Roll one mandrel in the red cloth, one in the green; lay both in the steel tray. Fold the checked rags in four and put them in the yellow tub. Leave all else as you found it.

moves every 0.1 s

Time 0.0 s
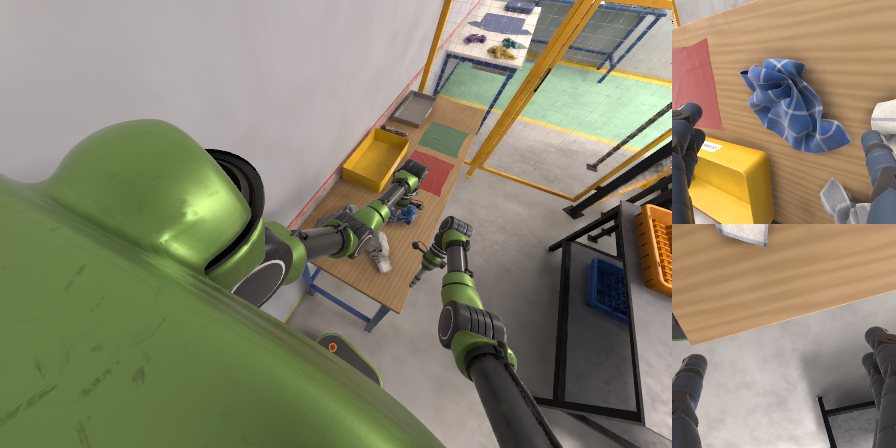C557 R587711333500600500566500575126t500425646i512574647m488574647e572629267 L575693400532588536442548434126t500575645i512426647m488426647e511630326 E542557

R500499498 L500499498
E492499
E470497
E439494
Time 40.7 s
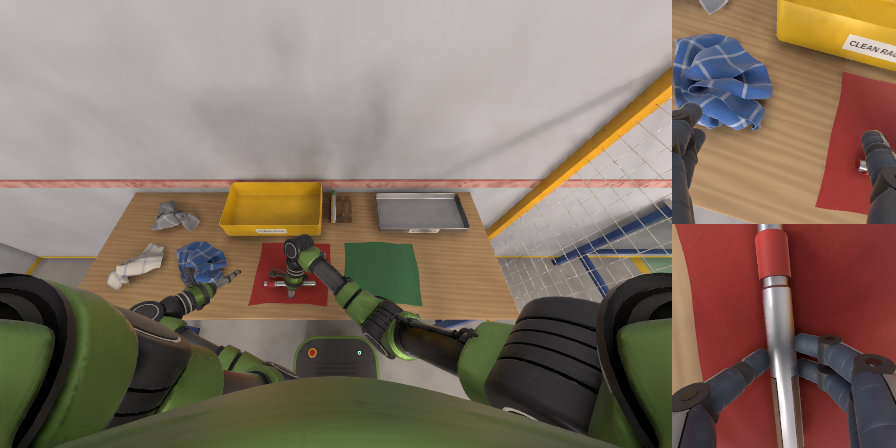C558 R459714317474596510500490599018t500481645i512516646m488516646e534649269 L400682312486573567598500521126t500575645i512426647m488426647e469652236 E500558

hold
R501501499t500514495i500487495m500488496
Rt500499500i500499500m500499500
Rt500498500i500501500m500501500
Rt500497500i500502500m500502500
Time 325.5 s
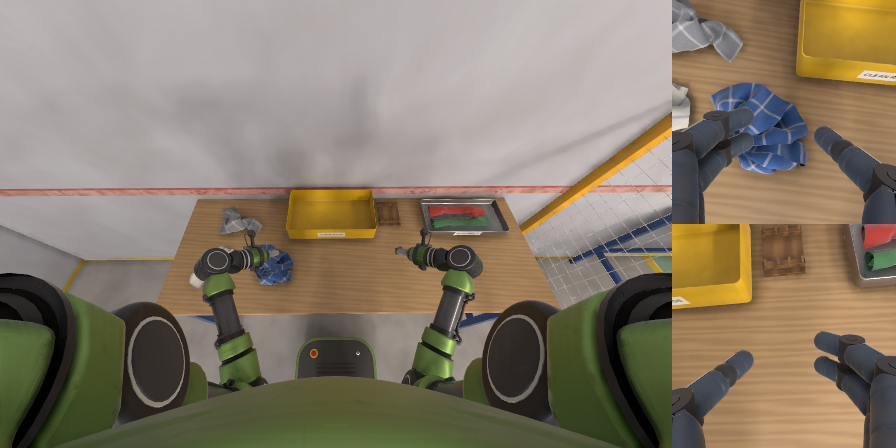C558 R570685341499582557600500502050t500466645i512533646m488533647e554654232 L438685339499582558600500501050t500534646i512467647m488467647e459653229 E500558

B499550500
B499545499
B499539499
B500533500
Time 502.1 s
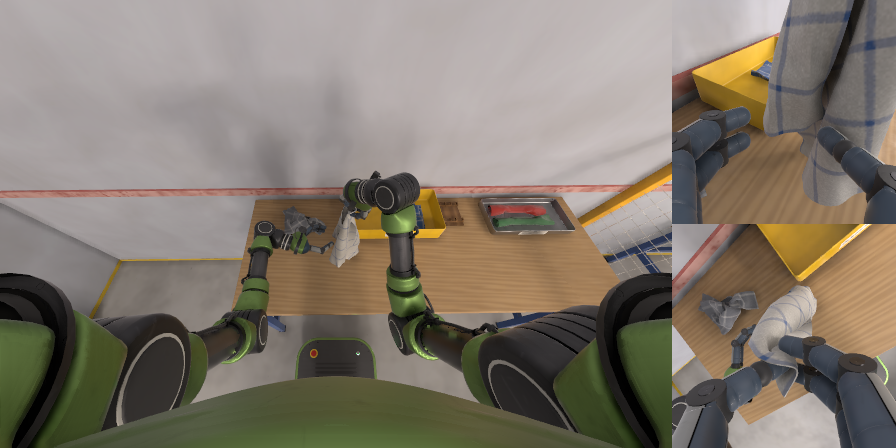C558 R515640352494596528584520450000t500498640i512504645m488504644e551652269 L492695358584534543545500411055t500537646i512464647m488465647e445652267 E500558

hold
hold
hold
L500499499
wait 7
L504501501
L509503503
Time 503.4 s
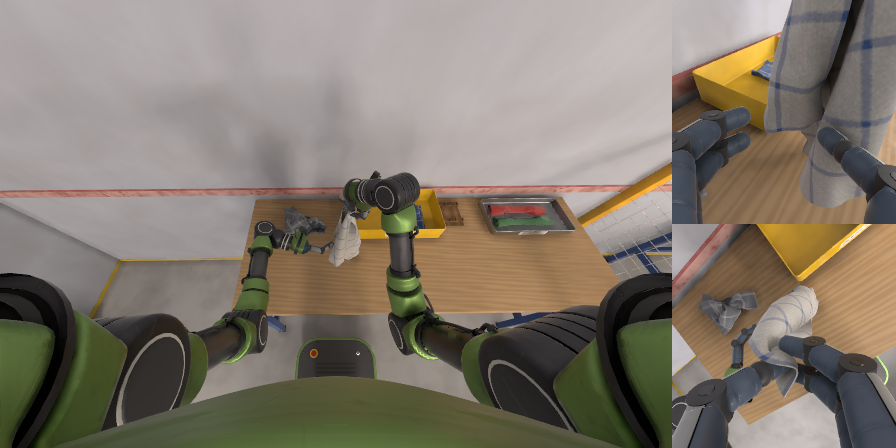C558 R515640352494596528584520450000t500498640i512504645m488504644e551652269 L492695358584534543546500411055t500537646i512464647m488465647e445652267 E500558

L515505507
L519507509t500501500m500499500
L522508510
L523508510
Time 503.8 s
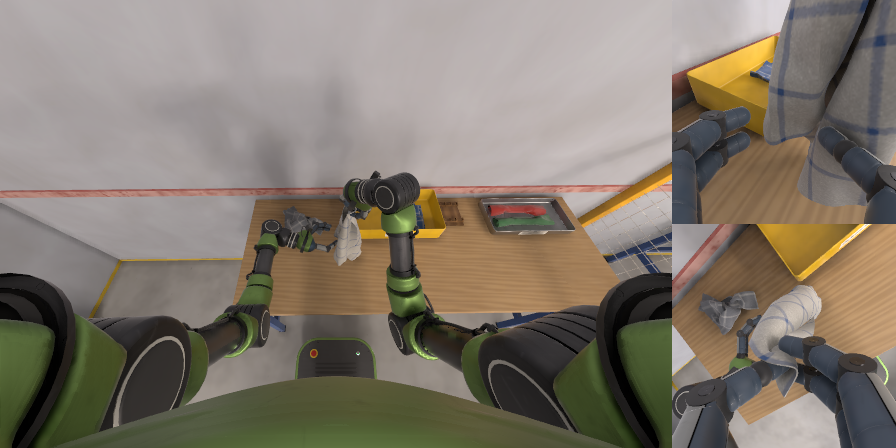C558 R515640352494596528584520450000t500498640i512504645m488504644e551652269 L498697361584534543545500411056t500537646i512464647m488464647e446651271 E500558

L520507509
L515505507
L509503503
hold
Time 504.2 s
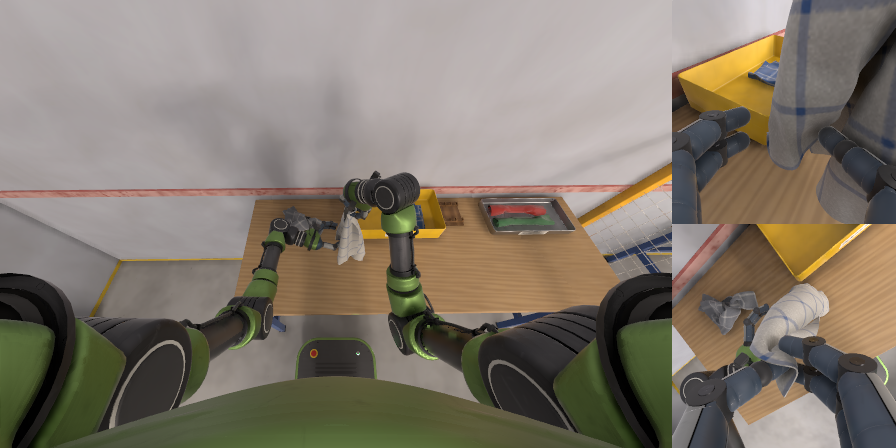C558 R515640352494596528584520450000t500498640i512504645m488504644e551652269 L504699364584534543545500411056t500538646i512464647m488464647e448650275 E500558

hold
hold
L500499499t500495500i500504500m500504500
Lt500498500i500502500m500502500
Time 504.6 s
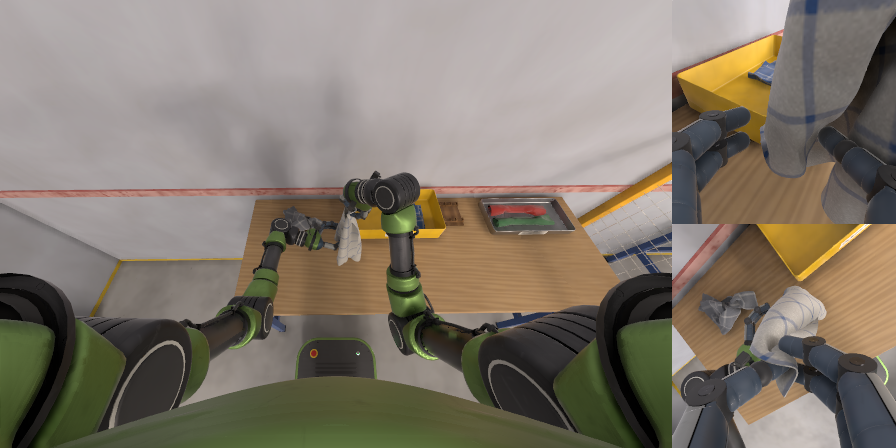C558 R515640352494596528584520450000t500498640i512504645m488504644e551652269 L504699364584534543546500411055t500537646i512465647m488464647e448650275 E500558

Lt500493499i500505499m500505499
Lt500497500i500503500m500503500
Lt500494499i500504499m500504499
Lt500498500i500502500m500502500
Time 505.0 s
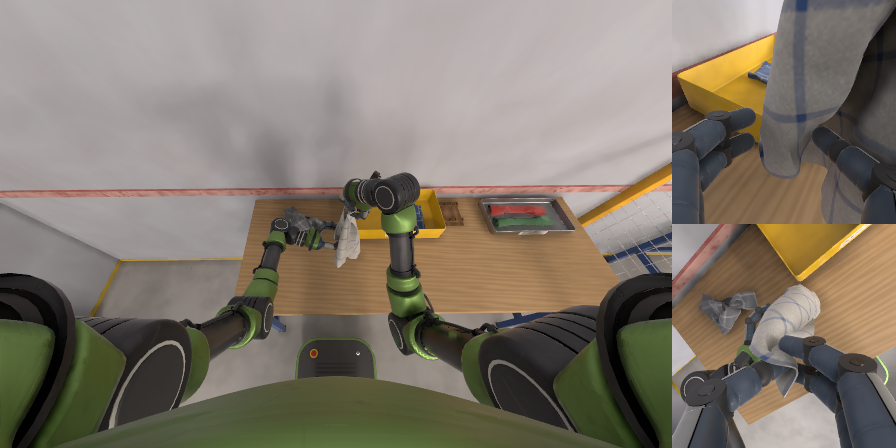C558 R515640352494596528584520450000t500498640i512504645m488504644e551652269 L504699364584534543546500411045t500531645i512469646m488469646e448650275 E500558

Lt500496500i500503500m500503500
Lt500490498i500508499m500508499
Lt500499500i500501500m500501500
Lt500494499i500505500m500505500
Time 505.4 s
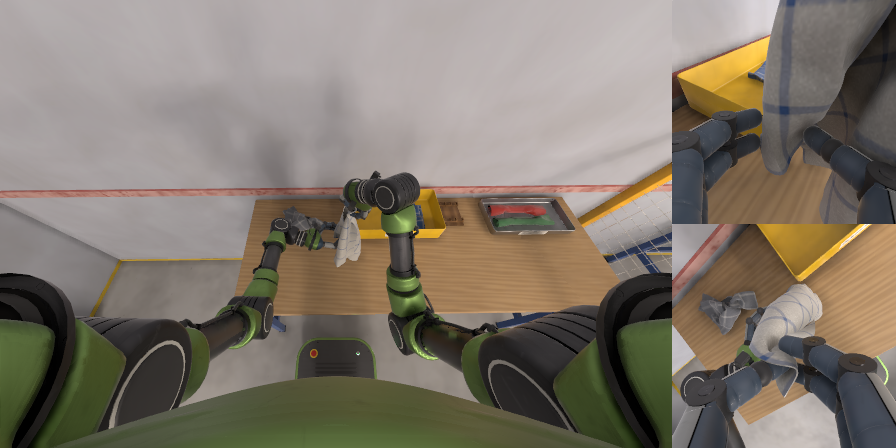C558 R515640352494596528584520450000t500498640i512504645m488504644e551652269 L504699364584534543546500411033t500524644i512474646m488474646e448650275 E500558

Lt500490498i500509499m500508499
Lt500485495i500512497m500512497
Lt500482493i500516495m500516495
Lt500488496i500511497m500511497
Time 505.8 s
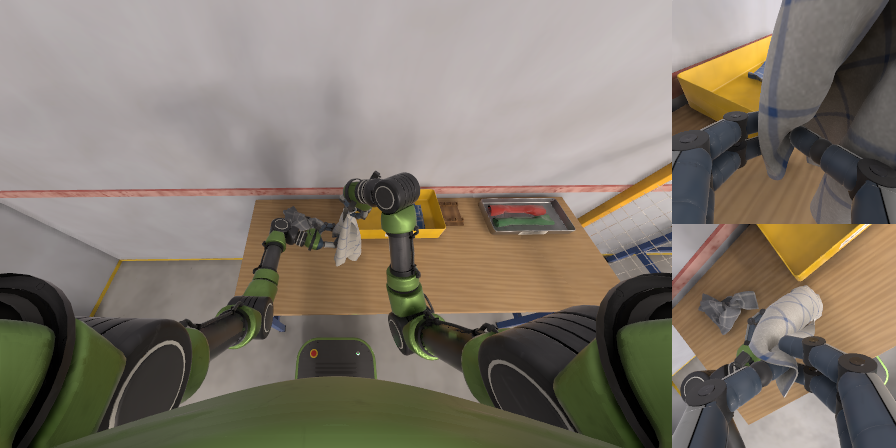C558 R515640352494596528584520450000t500498640i512504645m488504644e551652269 L504699364584534543546500411009t500511640i512485643m488485643e448650275 E500558

Lt500495500i500505500m500505500
Lt500501503
Lt500503503i500499502m500499502
Lt500502502i500500501m500500501
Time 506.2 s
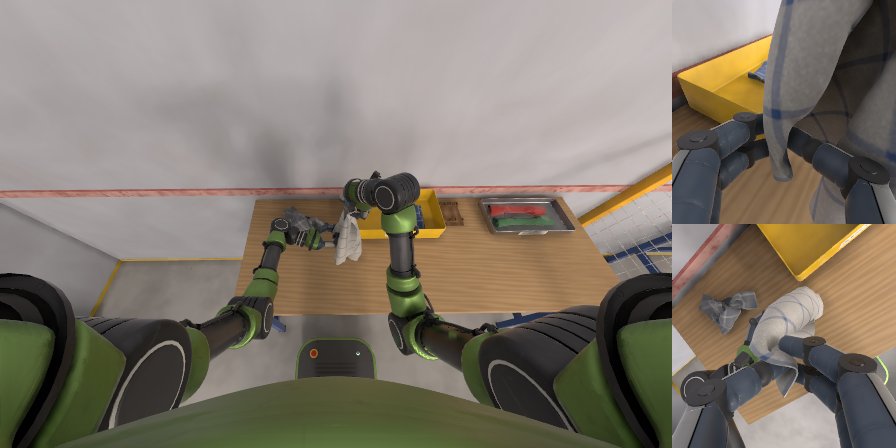C558 R515640352494596528584520450000t500498640i512504645m488504644e551652269 L504699364584534543546500411001t500507641i512490643m488489643e448650275 E500558

hold
Lt500498500i500502500m500502500
Lt500492497i500507498m500507498
Lt500487494i500511496m500511496
